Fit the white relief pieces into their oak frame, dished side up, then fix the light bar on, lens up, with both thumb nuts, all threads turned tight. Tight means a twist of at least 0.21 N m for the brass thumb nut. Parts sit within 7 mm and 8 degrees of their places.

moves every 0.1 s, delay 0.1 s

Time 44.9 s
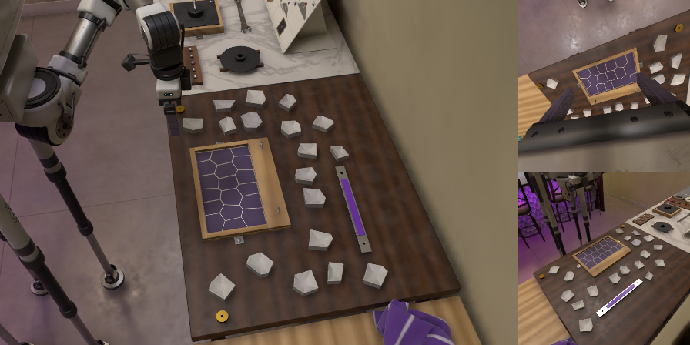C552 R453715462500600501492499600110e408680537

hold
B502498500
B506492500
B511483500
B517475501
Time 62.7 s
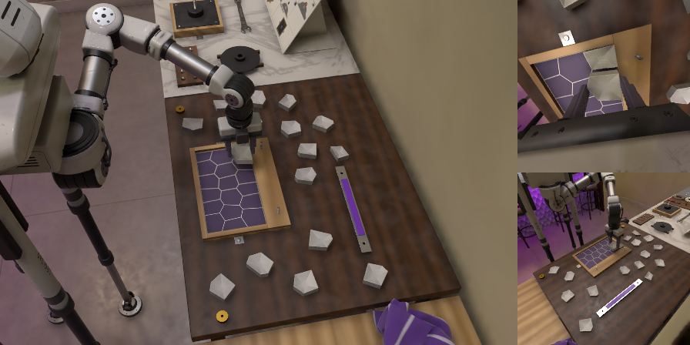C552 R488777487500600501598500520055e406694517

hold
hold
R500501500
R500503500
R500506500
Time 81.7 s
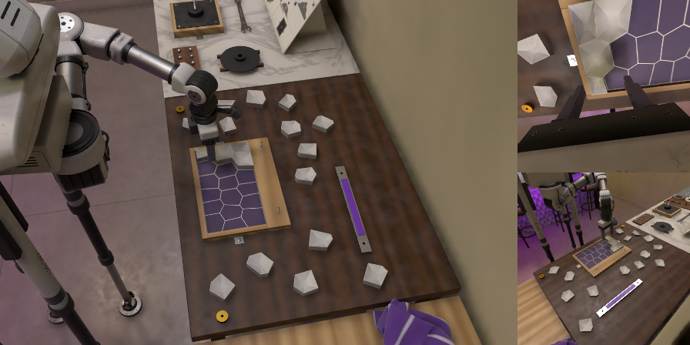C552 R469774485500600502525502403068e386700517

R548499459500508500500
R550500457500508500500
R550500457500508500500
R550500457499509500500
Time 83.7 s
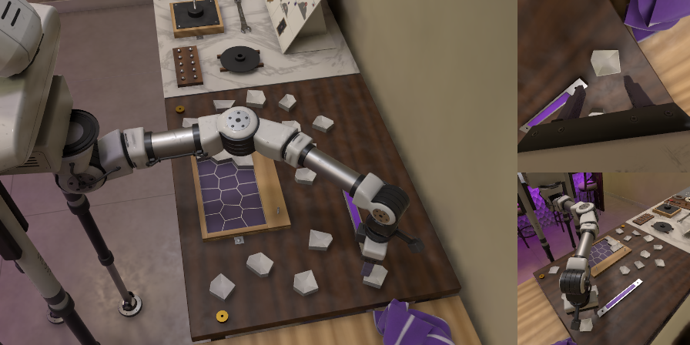C552 R569776399499600501468501405068e491715441

R513508492500502499500
R506505499
R502502501
hold
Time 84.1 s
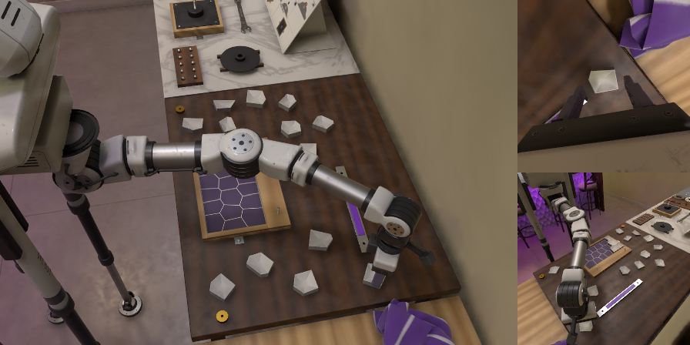C552 R573778397500600501466501406068e491717435

hold
hold
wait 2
R502504500
R504508500
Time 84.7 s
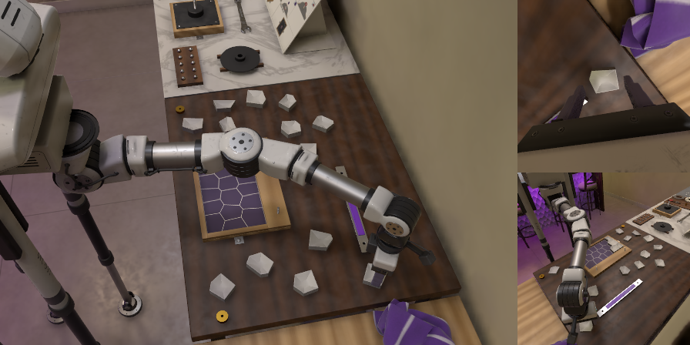C552 R573779397500600501466501406068e491718435

R503513500
R501514500
R500513500
R500509500
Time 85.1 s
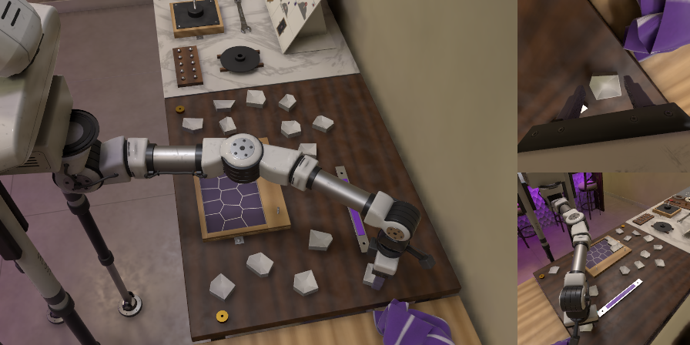C552 R574784397500600501466501406068e491721433

R500505500
R500502500
hold
hold
R500500500500500500460
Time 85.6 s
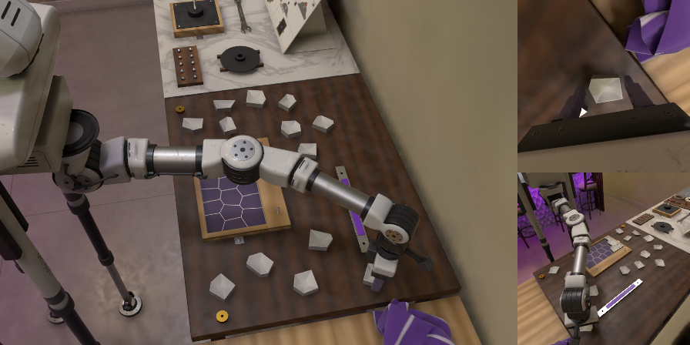C552 R574785397500600501466501406068e491721433

R500500500500500500460
R500500500500500500460
hold
R500500500500500500460
R500500500500500500460
R500500500500500500490
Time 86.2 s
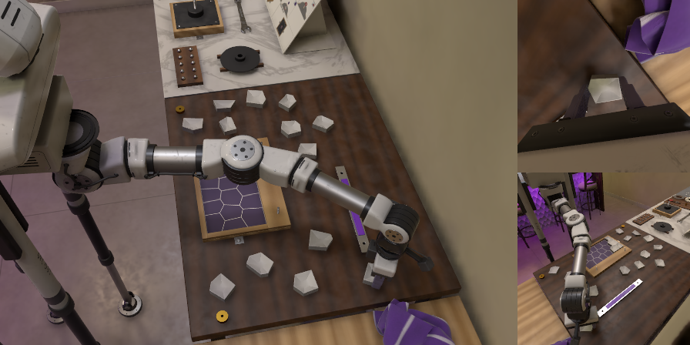C552 R574785397500600501466501406052e491721433

R500500500500500500490
R500496500500500500490
R500490500
R498481502500499500500
R495473505500496500500
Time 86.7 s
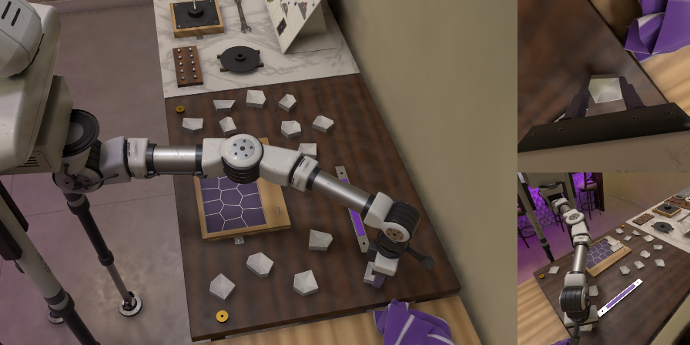C552 R573782397500600501467501406052e491719434

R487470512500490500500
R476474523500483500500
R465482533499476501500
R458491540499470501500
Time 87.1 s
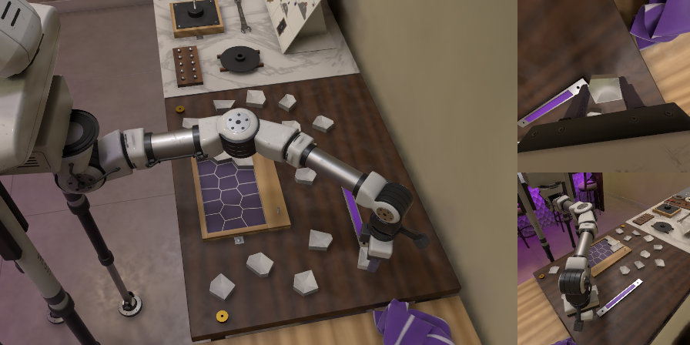C552 R565771406501600501488501401052e488711453

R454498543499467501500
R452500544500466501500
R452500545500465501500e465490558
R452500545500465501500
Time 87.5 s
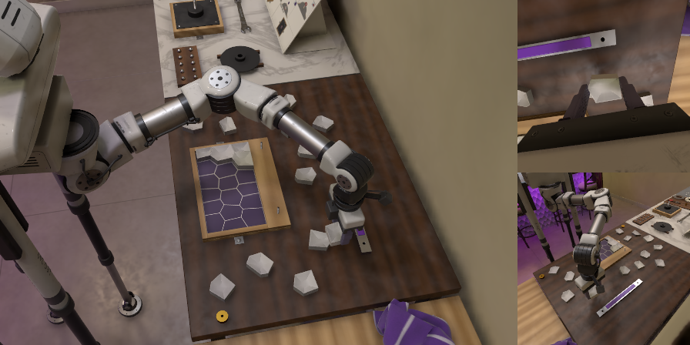C552 R546771423501600501535501406054e475705479

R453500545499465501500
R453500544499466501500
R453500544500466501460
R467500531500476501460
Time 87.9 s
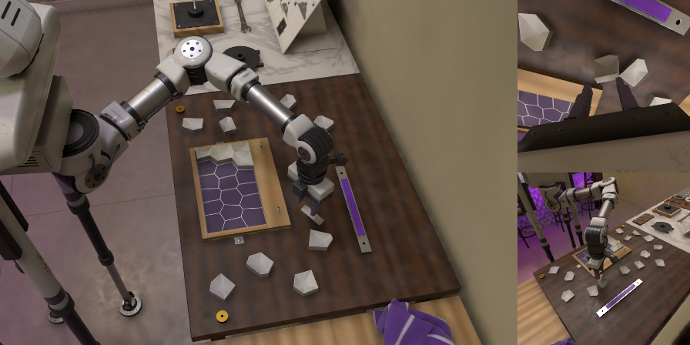C552 R526771442501600501575500433042e457700498

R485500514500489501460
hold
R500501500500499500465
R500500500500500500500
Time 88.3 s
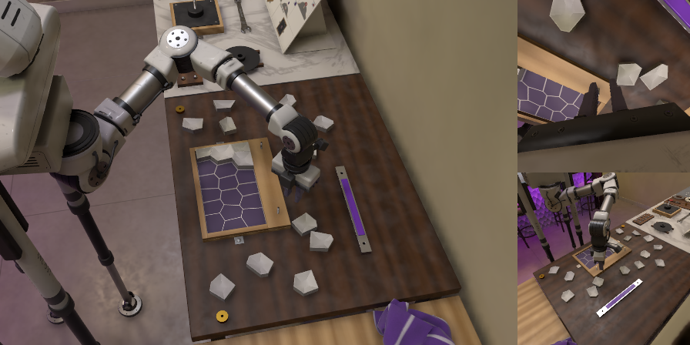C552 R523771445500600501581500441007e453699501

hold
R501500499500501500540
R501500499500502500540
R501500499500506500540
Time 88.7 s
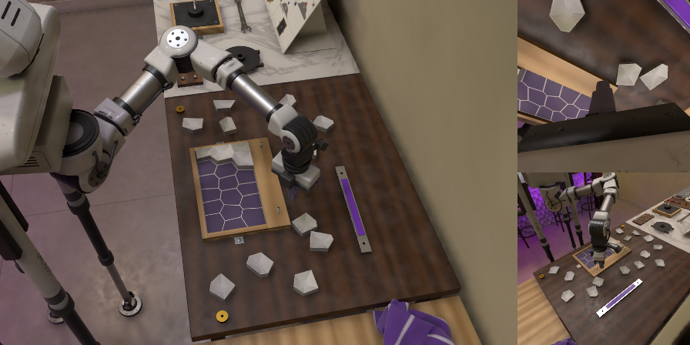C552 R523771445500600501580500440000e453699501

R502500497500515500540
R505501494500526500540
R507503492500536500540
R507506491500543500530
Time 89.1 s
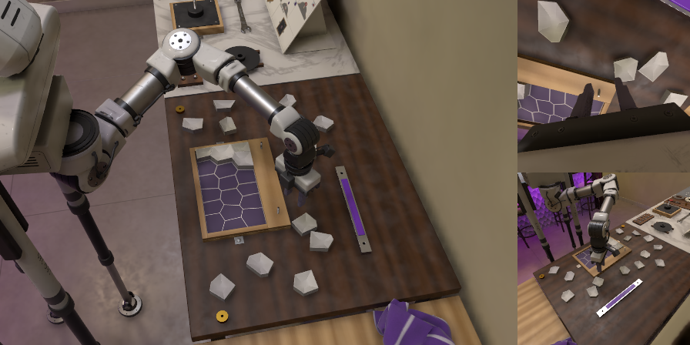C552 R525771443500600501556501417052e456701500

R508508489499546500500
R509509489499547500500
R509509489500547500500
R508509490500547500500
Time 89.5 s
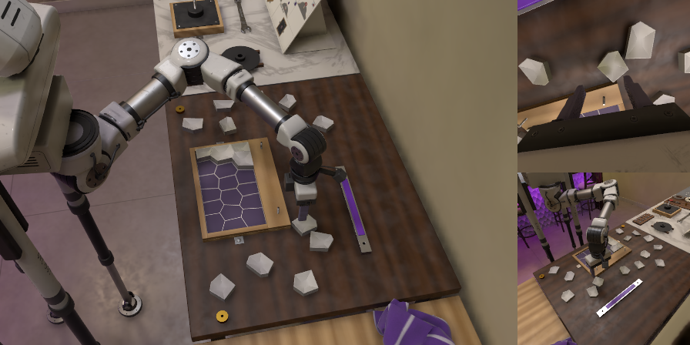C552 R528775439499600500493500400068e461706497

R508508490500547500500
R508507490500546499500
R507505491500540499500
R506504493500532500500
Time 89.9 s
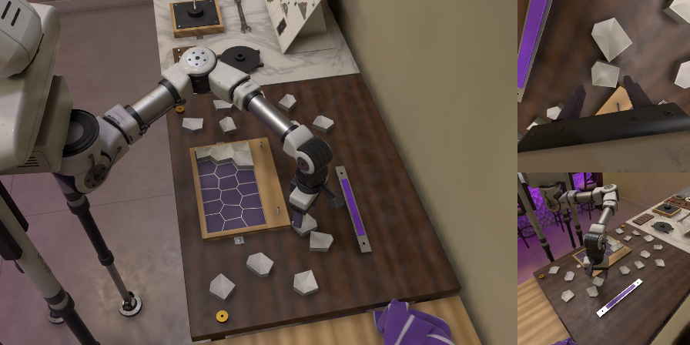C552 R531778435500600501435501424068e465710494

R504502495500521500500
R502501497500512500500
hold
hold
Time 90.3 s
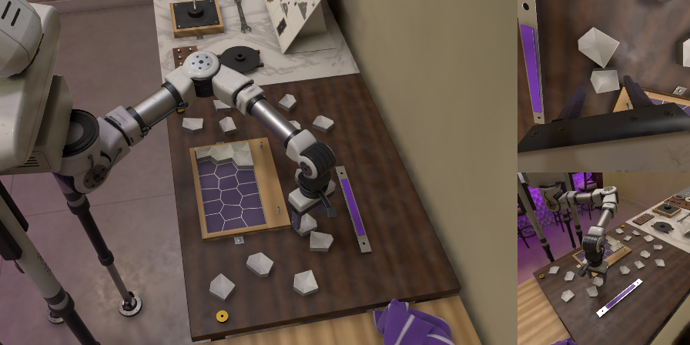C552 R532778433500600501420501440068e466711493

hold
R500504499500500500500
R500509499500501500500
R500513499
R500514499
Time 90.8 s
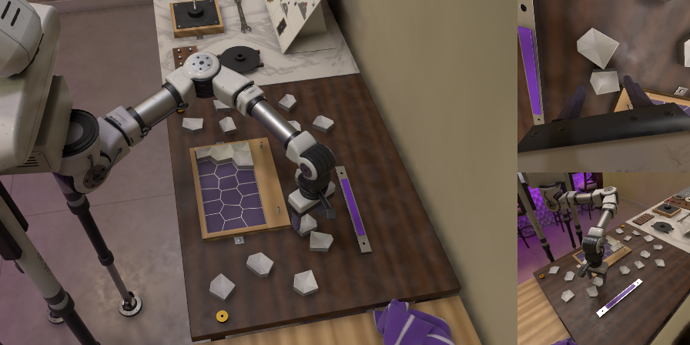C552 R532781433500600501420501440068e466712493

R500513499
R500510500
hold
hold
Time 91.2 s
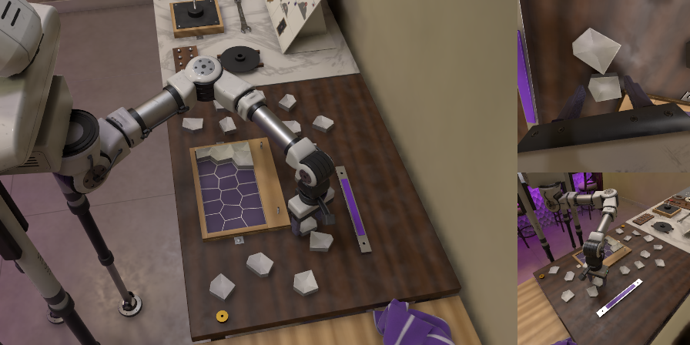C552 R532785433500600501420501440068e467715492

R500500500
hold
R500500500500500500460
R500500500500500500460
R500500500500500500460
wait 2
R500500500500500500460
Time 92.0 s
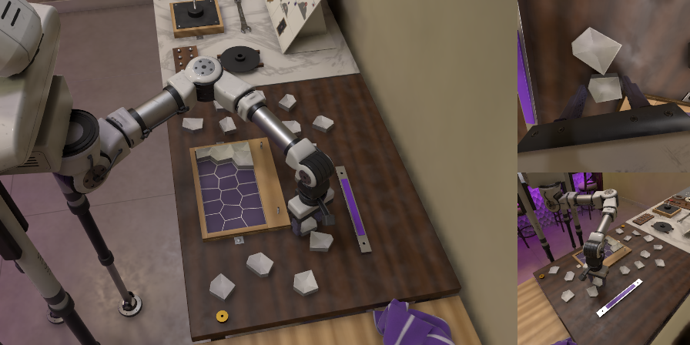C552 R532785433500600501420501440053e467715492

R500499500500500500490
R500493500500500500490
R500485500500499500490
R498476502500496500500
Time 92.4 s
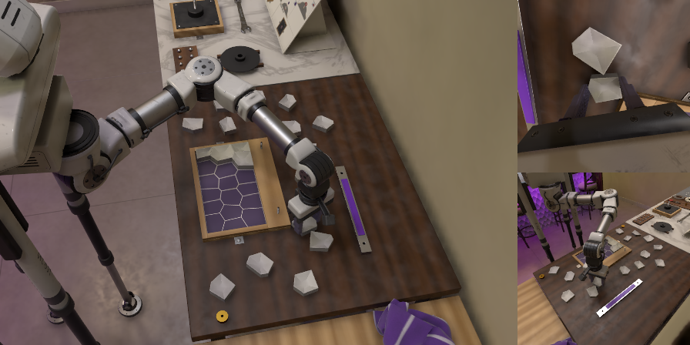C552 R532784433500600501420501440052e467713493

R495471505500492500500
R489472511500481500500
R483477517500470500500
R478487523500460501500
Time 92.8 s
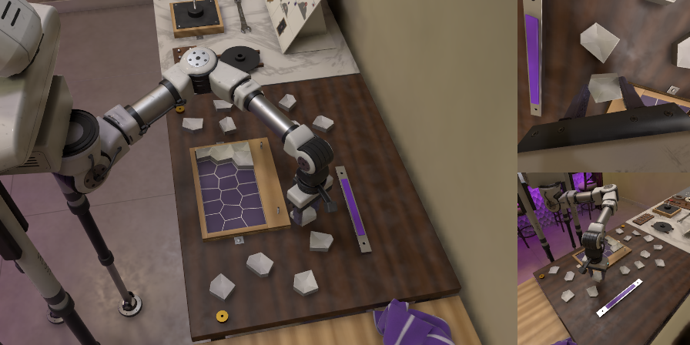C552 R529773436500600501433501426052e461706496

R475495525499454501500
R474500527500451500500e469494522
R474500527500451500500e468492520
R474500527500451501500e468492518
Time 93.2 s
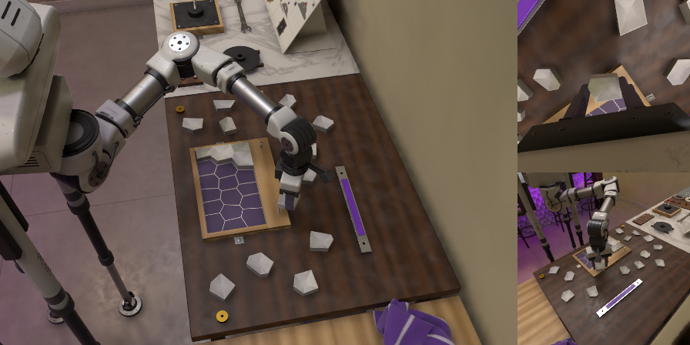C552 R519771446500600500492500400052e449703505

R473500527500451501500e467490516
R473500527500451500500e464488515
R474500527500451500500
R474500527500450500500
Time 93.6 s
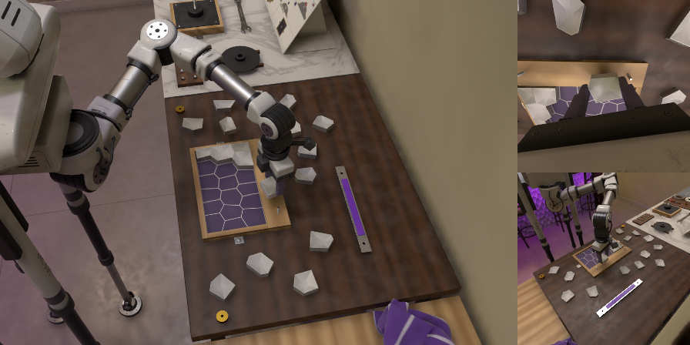C552 R508771457501600500558500419052e434698511

R474501527500450501500
R474503528500451501500
R474505527500453500500e465505510
R477508523500458500500e468513511
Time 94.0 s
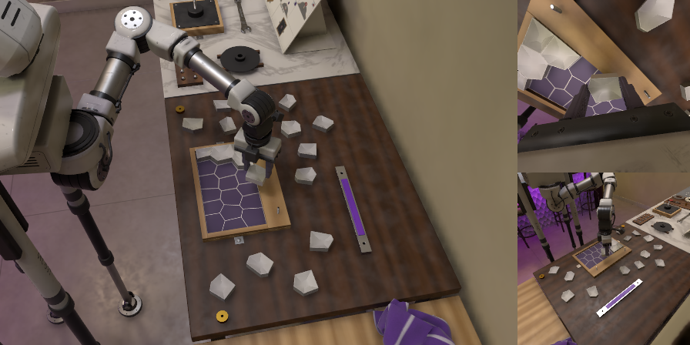C552 R497772469501600500597499476052e419694515

R482512518500466500500e477509507
R489512512501478501500e488503503
R494509506501489501500e495501501
R498506503500496500500
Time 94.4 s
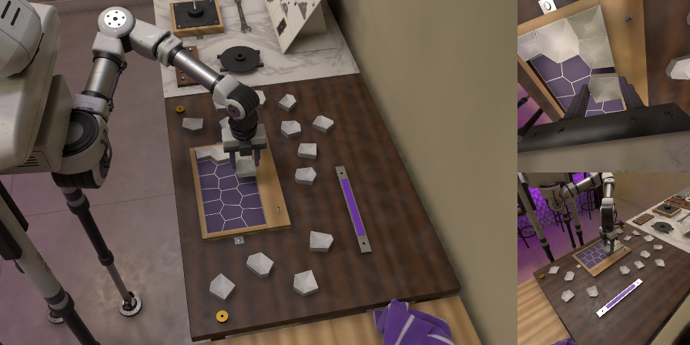C552 R490776475501600501598499517052e413697517

R500503501
R500501500500500500500
hold
hold
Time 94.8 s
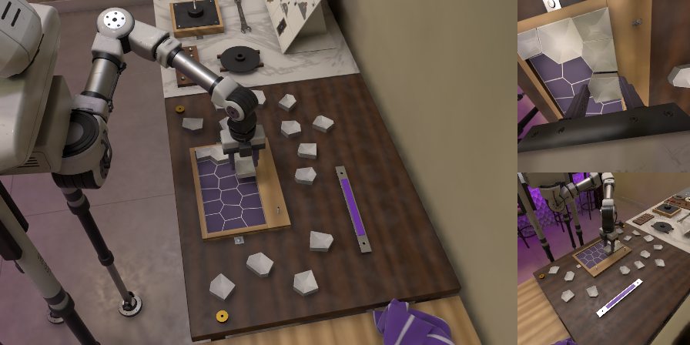C552 R490777476501600501598499520052e413697517

R500501500500501500500
R501503500
R501506500500501500500
R500509500
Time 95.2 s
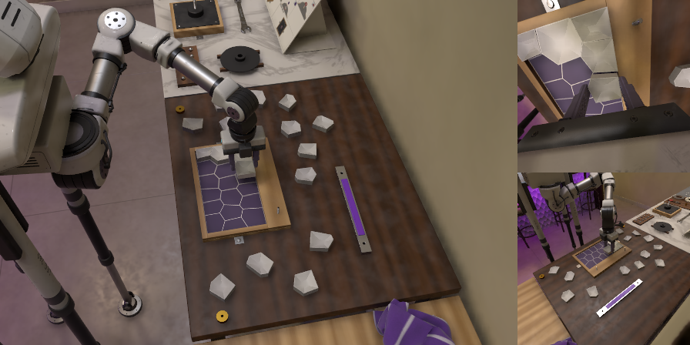C552 R490779476501600501598499518052e413698517

R500511500
R500511500
R501508500
R501505501
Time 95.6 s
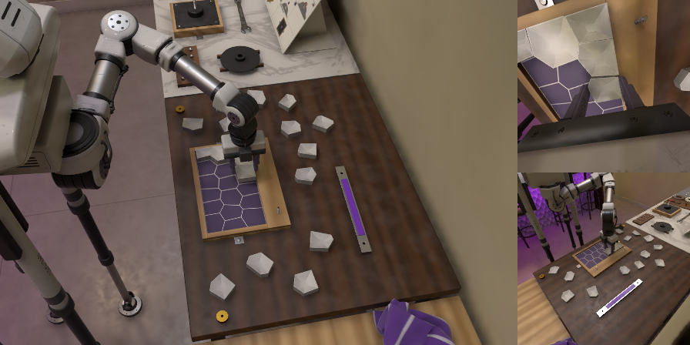C552 R490783476501600501598499518052e414700518

hold
hold
R500500500500500500523
hold
hold
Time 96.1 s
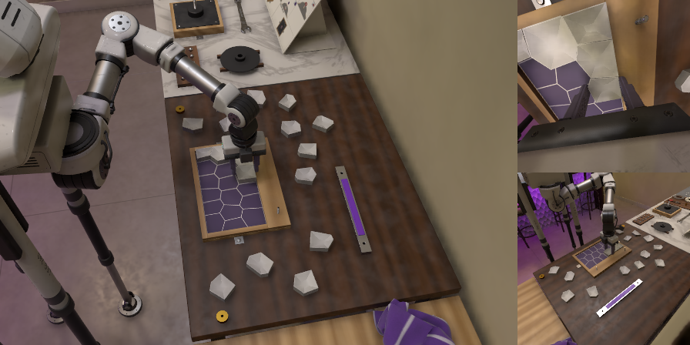C552 R491783476501600501598499518052e414700518

hold
hold
hold
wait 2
R500494500
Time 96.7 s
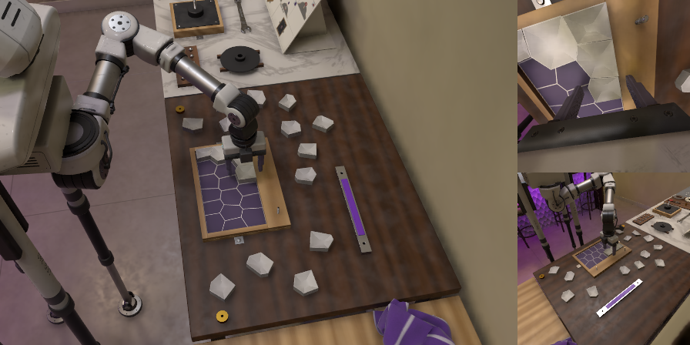C552 R491783476501600501598499518075e414700518

R500488499500501500500
R500481495500503500500
R501478488500507500500
R504483475500516500500
